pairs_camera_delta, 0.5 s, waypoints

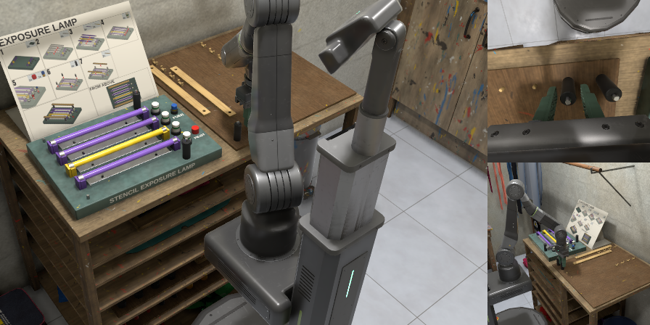R 29 -124 1800, -5 76 65, -78 38 -50, 36. Base. Camera 1135, 5 -76 -65

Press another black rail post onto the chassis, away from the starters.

position x=+0 y=+2 z=+1 rotation rx=+0.1 ry=-0.3 rz=-0.4 grip=-36 | base forward=+0 left=+0 turn_left=+0.0
